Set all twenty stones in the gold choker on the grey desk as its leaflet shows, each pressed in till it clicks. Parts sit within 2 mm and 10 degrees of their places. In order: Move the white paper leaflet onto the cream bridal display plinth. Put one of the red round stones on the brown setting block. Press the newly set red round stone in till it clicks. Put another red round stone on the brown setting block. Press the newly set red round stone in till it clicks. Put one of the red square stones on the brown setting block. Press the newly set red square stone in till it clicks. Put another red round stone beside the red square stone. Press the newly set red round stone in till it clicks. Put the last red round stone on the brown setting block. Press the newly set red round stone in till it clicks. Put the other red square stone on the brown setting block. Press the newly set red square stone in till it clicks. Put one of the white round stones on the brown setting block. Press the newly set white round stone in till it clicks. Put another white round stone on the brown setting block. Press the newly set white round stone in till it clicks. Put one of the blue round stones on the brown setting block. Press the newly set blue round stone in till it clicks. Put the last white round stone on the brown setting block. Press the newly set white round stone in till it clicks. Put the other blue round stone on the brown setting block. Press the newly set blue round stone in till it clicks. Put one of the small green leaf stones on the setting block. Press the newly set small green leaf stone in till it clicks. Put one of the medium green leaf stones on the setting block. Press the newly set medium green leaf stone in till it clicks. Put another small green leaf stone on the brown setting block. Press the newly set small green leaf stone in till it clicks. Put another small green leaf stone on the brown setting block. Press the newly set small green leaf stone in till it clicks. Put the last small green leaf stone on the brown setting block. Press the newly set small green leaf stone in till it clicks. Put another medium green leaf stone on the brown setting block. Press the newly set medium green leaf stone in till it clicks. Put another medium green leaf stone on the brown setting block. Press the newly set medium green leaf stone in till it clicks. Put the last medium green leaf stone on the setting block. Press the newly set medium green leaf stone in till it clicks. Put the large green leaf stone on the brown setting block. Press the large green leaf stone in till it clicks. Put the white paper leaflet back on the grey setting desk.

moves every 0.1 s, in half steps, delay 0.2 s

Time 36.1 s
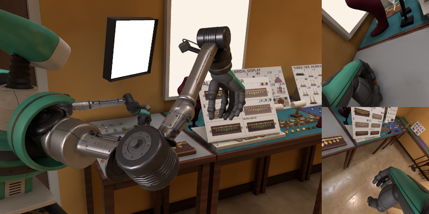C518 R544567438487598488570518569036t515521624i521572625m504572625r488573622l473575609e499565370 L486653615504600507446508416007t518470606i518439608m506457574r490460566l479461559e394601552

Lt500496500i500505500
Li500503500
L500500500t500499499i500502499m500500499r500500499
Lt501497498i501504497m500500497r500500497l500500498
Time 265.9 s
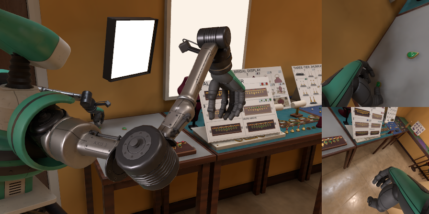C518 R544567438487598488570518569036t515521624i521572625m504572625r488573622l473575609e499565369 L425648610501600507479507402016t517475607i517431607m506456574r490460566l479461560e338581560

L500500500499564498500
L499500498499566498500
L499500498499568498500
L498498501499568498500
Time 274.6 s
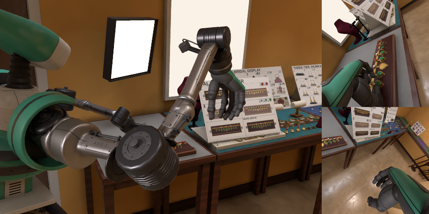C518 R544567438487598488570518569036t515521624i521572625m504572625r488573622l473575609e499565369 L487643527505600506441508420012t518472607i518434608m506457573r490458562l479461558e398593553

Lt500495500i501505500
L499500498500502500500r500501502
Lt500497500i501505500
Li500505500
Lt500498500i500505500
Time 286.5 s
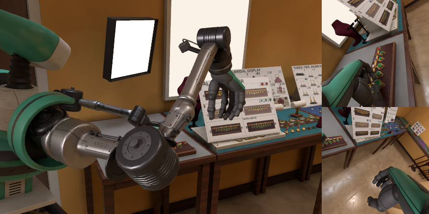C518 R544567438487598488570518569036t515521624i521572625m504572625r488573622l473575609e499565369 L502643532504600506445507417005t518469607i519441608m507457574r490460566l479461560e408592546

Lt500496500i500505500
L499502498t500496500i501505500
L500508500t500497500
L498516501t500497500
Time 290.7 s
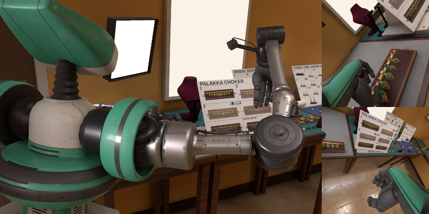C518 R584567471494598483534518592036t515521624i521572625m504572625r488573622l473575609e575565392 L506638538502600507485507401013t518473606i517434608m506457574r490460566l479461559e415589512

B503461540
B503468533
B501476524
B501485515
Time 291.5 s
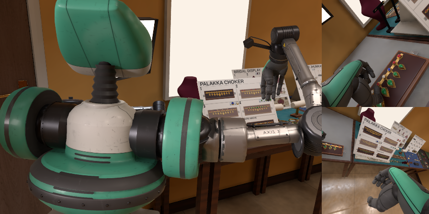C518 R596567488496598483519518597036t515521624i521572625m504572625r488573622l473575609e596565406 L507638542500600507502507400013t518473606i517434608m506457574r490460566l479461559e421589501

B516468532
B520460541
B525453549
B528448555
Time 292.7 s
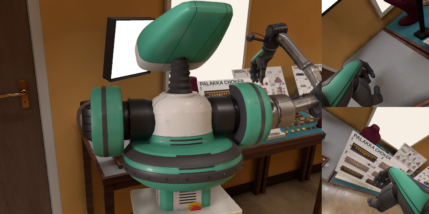C518 R609567563504598483477518596036t515521624i521572625m504572625r488573622l473575609e645565493 L507638575497600507543507410013t518473606i517434608m506457574r490460566l479461559e446589503

B521458544
B517466535
B513474526
B508483516
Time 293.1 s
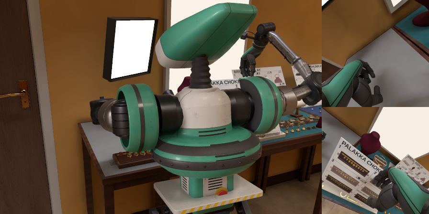C518 R607567588506598483464518592036t515521624i521572625m504572625r488573622l473575609e652565521 L504638585496600506555507417013t518473606i517434608m506457574r490460566l479461559e453589505

hold
hold
hold
hold
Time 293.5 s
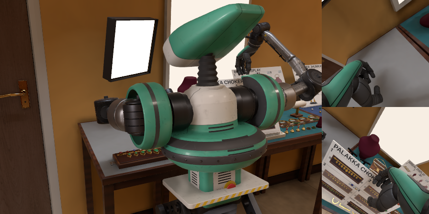C518 R606567595507598483460518590036t515521624i521572625m504572625r488573622l473575609e653565528 L503638589496600506558507419013t518473606i517434608m506457574r490460566l479461559e455589506

hold
hold
hold
hold
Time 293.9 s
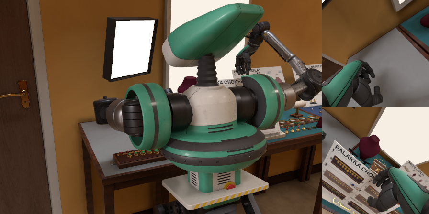C518 R605566595507598484460518590036t515521624i521572625m504572625r488573622l473575609e653565528 L502638588496600506558507419013t518473606i517434608m506457574r490460566l479461559e454589506

hold
hold
R499500502 L498500499
R497504510 L488498493
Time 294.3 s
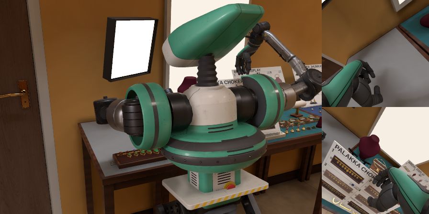C518 R605566594507598484460518590036t515521624i521572625m504572625r488573622l473575609e653565528 L502638588496600506558507419013t518473606i517434608m506457574r490460566l479461559e454589506

R489506522500498500500 L475496483500502500500
R480514541500496500500 L451494468500506500500
R473520561500494500500 L429492455500508500500
R469524570500494500500 L409490445500510500500e410490432
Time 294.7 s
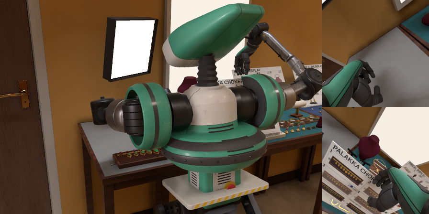C518 R603568599507598484459518590036t515521624i521572625m504572625r488573622l473575609e651564530 L497637585496600507557508418013t518473606i517434608m506457574r490460566l479461559e449590503

R470524569502494501500 L403488440498510499500e410484420
R478518552503496499500 L402486439498510499500e414482411
R488510532503496499500 L403486437498510499500e423484402
R493504515 L403486437500510500500e432482396
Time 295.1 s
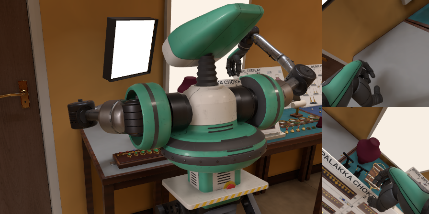C518 R597572611508598484456518588036t515521624i521572625m504572625r488573622l473575609e646562536 L481636574497600507552507415013t518473606i517434608m506456574r490460566l479461559e435588491

L403486437500510500500e442478391
L403488437498512499500e451478387
L403488437498510499500e462476384
L402488439500510500500e475474387
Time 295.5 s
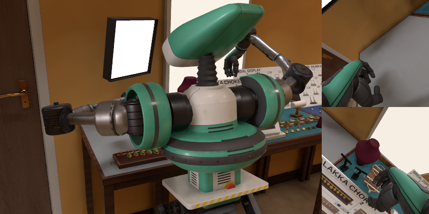C518 R596573614508598485455517587036t515521624i521572625m504572625r488573622l473575609e643562539 L459633558497600507544508411013t518473606i517434608m506456574r490460566l479461559e420583463

L402488439500510500500
L403490437498510499500
L403488437498510499500
L402486438500510500500
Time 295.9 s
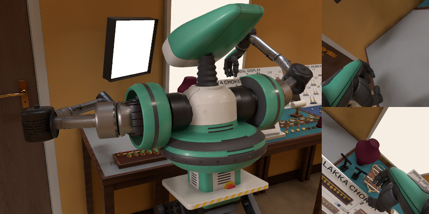C518 R596573614508599485455517587036t515521624i521572625m504572625r488573622l473575609e643562539 L439631545498600507537507408013t518473606i517434608m506456574r490460566l479461559e417578439

L402486439500510500500
L403488437500512500500
L403488440500512500500
L408488443500510500500
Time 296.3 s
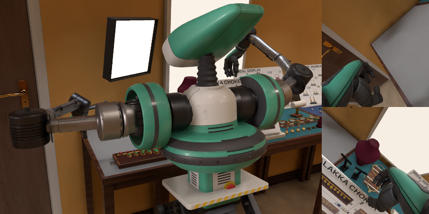C518 R596573614508599485455517587036t515521624i521572625m504572625r488573622l473575609e643562539 L419628531498600507530507405013t518473606i517434608m506456574r490460566l479461559e421573420

L419490449500508500500
L439492461500506500500
L462496475500504500500
L484498488e502504497
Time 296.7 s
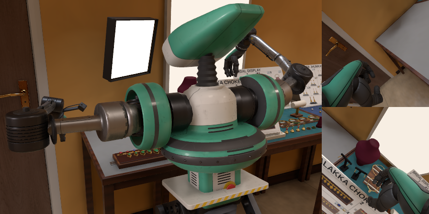C518 R596573614508599485455517587036t515521624i521572625m504572625r488573622l473575609e643562539 L404626521498600507525508404013t518473606i517434608m506456574r490460566l479461559e424570412

L495500497e500508500
hold
hold
hold
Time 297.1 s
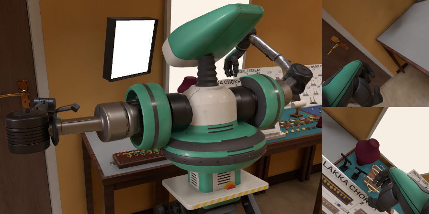C518 R596573614508599485455517587036t515521624i521572625m504572625r488573622l473575609e643562539 L401626519498600507524507403013t518473606i517434608m506456574r490460566l479461559e425570409

hold
R502504497
R503512490500502500500
R506524483500504500500
R510532476500504500500
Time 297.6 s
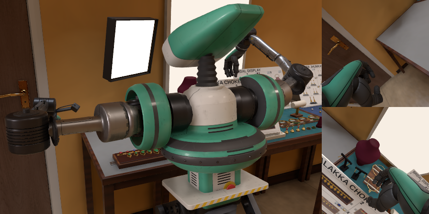C518 R596574614508599485455517587036t515521624i521572625m504572625r488573622l473575609e644562539 L401626519498600507524507403013t518473606i517434608m506456574r490460566l479461559e425570410

R510536471500504500500
R510536471499504502500
R508528479
R506518487498502499500
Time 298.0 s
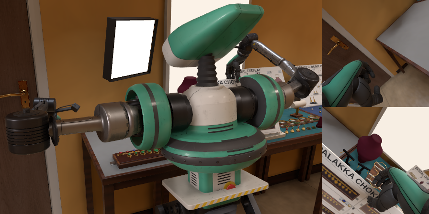C518 R598580609508599485457517589036t515521624i521572625m504572625r488573622l473575609e648565534 L401626519498600507524507403013t518473606i517434608m506456574r490460566l479461559e425570410

hold
R499500497500500500500
hold
hold
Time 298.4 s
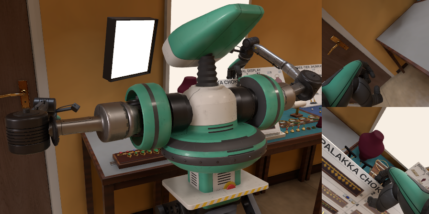C518 R599584606508598484458518589036t515521624i521572625m504572625r488573622l473575609e651567531 L401626519498600507524507403013t518473606i517434608m506456574r490460566l479461559e425570410

hold
R500500500
Rt500504500i500495500m500496500r500494500l500496500
hold
Rt499504500i500495500m500496500r500494500l500496500
Rt499503500i500495500m499496500r500494500l500495500
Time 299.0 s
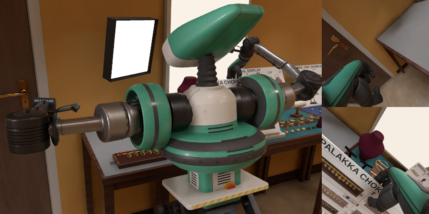C518 R599584606507598484458517589035t516522624i521571625m504572625r488572622l473574609e651567531 L401626519498600507524507403013t518473606i517434608m506456574r490460566l479461559e425570410

Rt500503500i500495500m499496500r500494500l500495500
Rt500503500i500495500m500495500r500494500l500495500
Rt500504500i500494500m500495500r500494499l500495500
Rt500504500i500494500m500495500r500494499l500495500
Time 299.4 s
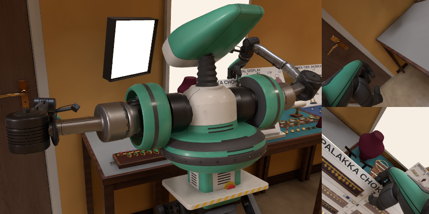C518 R599584606507598484458517589024t515526624i521564626m504566625r488563622l473568609e651567531 L401626519498600507524507403013t518473606i517434608m506456574r490460566l479461559e425570410

Rt500504500i500494500m500495500r500494500l500495500
Rt500504500i500494500m500495500l500495500
Rt500504500i500494500m500495500r500495500l500495500
Rt500504500i500494499m500495500l500495500
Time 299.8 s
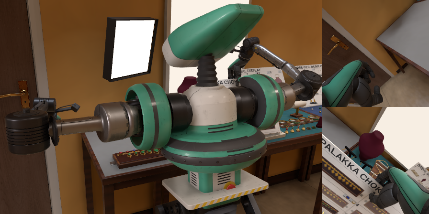C518 R599584606507598484458517589012t515531624i521557626m504559625r488555622l473561609e651567531 L401626519498600507524507403013t518473606i517434608m506456574r490460566l479461559e425570410

Rt500504500i500498499m500495500l500494500
Rt500504500m500495500
Rt500505499i499496499m500499500r500497500l500495500
Rt502516494i499488496m501497498r500496500l500496500
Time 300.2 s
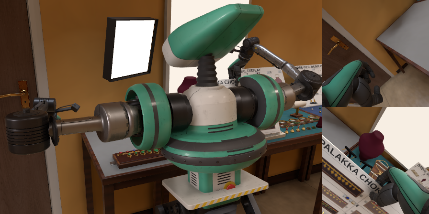C518 R599584606507598484458517589002t515535624i521553625m504553625r488551622l473554610e651567531 L401626519498600507524507403013t518473606i517434608m506456574r490460566l479461559e425570410

Rt503528487i498482492m501494496l500498499
Rt504531485i498481491m501494496r501495498l501497499
R500496496t503531485i497480491m500493497r501494497
R504492486i496481491m500494497l501498499
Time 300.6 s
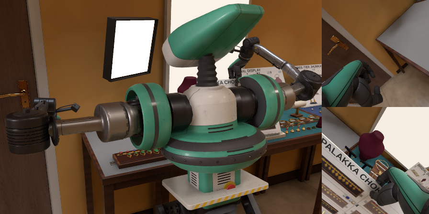C518 R599584606507598484458518589000t516538624i523551625m505550624r488549622l472551610e651567531 L401626519498600507524507403013t518473606i517434608m506456574r490460566l479461559e425570410

R511482467l501498499
R518472443
R516454430
R509434435
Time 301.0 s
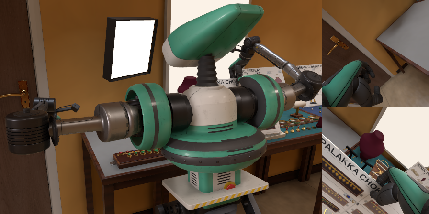C518 R600582603507598484458518589000t516538624i521550625m504550624r487548622l473550609e652567529 L401626519498600507524507403013t518473606i517434608m506456574r490460566l479461559e425570410

R478434447
R435458456498498499500
R405480459498496499500
R395492460498496499500
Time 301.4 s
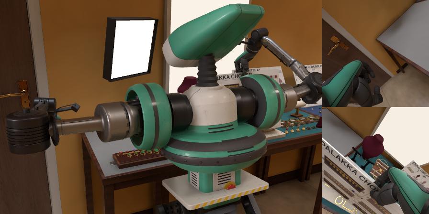C518 R600571589507599485458517589000t516538624i521550626m504549624r488547621l473549609e654567526 L401626519498600507524507403013t518473606i517434608m506456574r490460566l479461559e425570410

R396496459500496500500e476478532
R396498459500496500500e472472535
R396496459499496502500
R396498459499496502500i498480490m500496498
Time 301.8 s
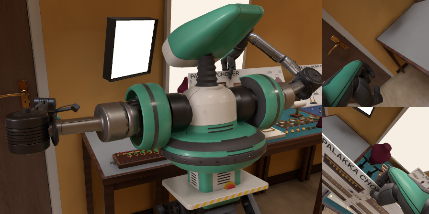C518 R582570581508598485456517588000t516538624i521550626m504549624r488547621l473549609e650564532 L401626519498600507524507403013t518473606i517434608m506456574r490460566l479461559e425570410

R396498459500496500500
R396498459500496500500
R396498459
R396498459499496502500e436462541
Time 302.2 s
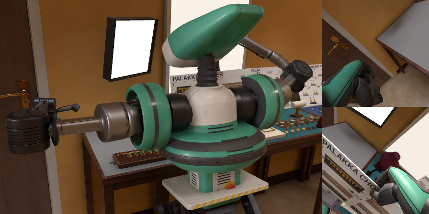C518 R558569571509598485453518587000t516538624i520551625m504549624r488547621l473549609e638556543 L401626519498600507524507403013t518473606i517434608m506456574r490460566l479461559e425570410

R397498461
R398496460500496500500
R397498461500496500500
R395498465502496501500
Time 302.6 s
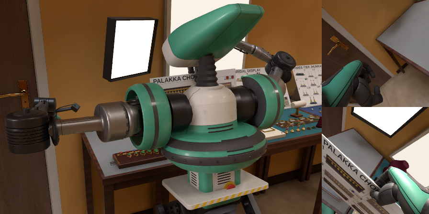C518 R540569563509598485451518585000t516538624i520551625m504549624r488547621l473549609e627550549 L401626519498600507524507403013t518473606i517434608m506456574r490460566l479461559e425570410

R394498483
R396498510e407474514
R400498534499498502500
R405498550
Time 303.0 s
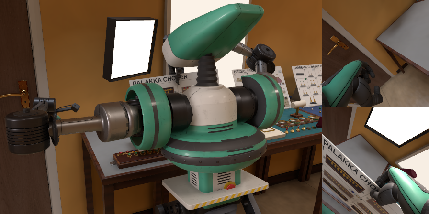C518 R515569555510598485449518584000t516538624i520551625m504549624r488547621l473549609e602543555 L401626519498600507524507403013t518473606i517434608m506456574r490460566l479461559e425570410

R407500558
R407500561
R420516555t502531485m500497499r501497499
R443542540
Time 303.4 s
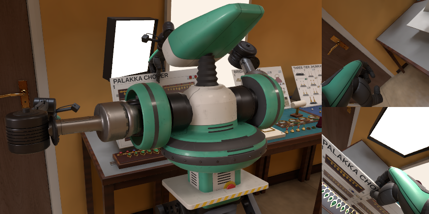C518 R497569563510598484448518584000t516538624i520551625m504549624r488547621l473549609e588541555 L401626519498600507524507403013t518473606i517434608m506456574r490460566l479461559e425570410

R468552525 L501498498
R488544512
R501526505
hold
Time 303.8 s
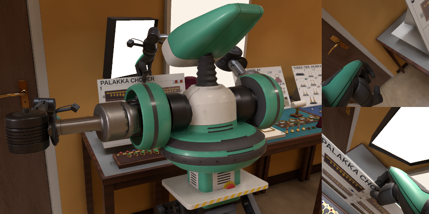C518 R483577571510598484448518584000t515538624i520551626m504550624r488548622l473549609e575545555 L401626519498600507524507403013t518473606i517434608m506456574r490460566l479461559e425570410

hold
hold
R500498500
hold
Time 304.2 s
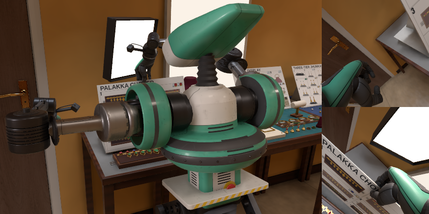C518 R483580571509598485448518584000t515538624i520551626m504550624r488547622l473549609e576546555 L401626519498600507524507403013t518473606i517434608m506456574r490460566l479461559e425570409

R500504500
R501512498
R501518498
R500516500
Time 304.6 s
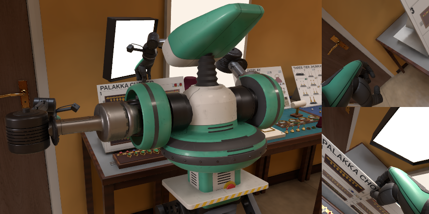C518 R483581571509598485448518584000t515538624i520551626m504550624r488547622l473549609e576547556 L401626519498600507524507403013t518473606i517434608m506456574r490460566l479461559e425570409

R499514506
R494510517
R487512529
R481518543
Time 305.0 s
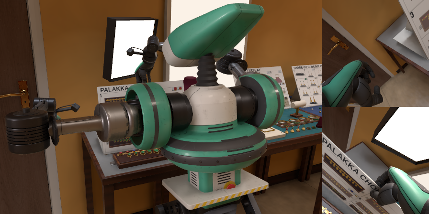C518 R483584572509598485448517584000t515538624i520551625m504550624r488547622l473549609e576548556 L401626519498600507524507403013t518473606i517434608m506456574r490460566l479461559e425570409

R479520546
R480522544
R482520538t502530485r500495497
R485516533
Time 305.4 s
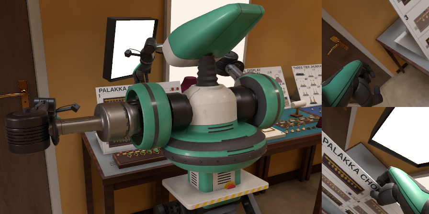C518 R480587580509598484448518584000t515538624i520551626m504550624r488548622l473549609e572550556 L401626519498600507524507403013t518473606i517434608m506456574r490460566l479461559e425570410

R488512523
R493506515
R496502507
hold
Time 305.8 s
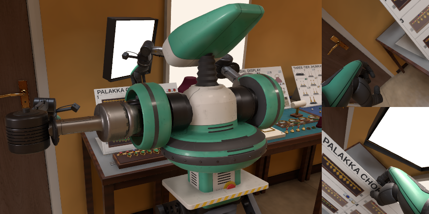C518 R476591587509598484448519583000t515538624i520550625m504550624r487548622l473550609e567553555 L401626519498600507524507403013t518473606i517434608m506456574r490460566l479461559e425570409

hold
R499498502500500500500
hold
hold
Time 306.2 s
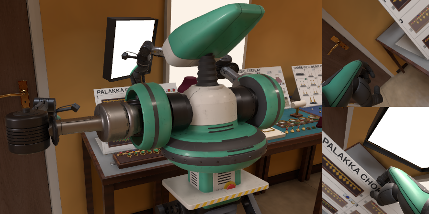C518 R476591587510598483448519583000t515538624i520550625m504550624r487548622l473550609e566553555 L401626519498600507524507403013t518473606i517434608m506456574r490460566l479461559e425570409

hold
hold
R500498500500500500500
hold
R500498500
